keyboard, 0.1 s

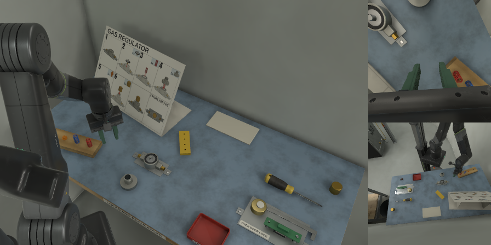R -266 911 769, 0 100 0, -91 0 -42, 36. Base. Camera 1010, 0 73 68, 100 0 0

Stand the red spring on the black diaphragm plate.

> a20 f1 w6
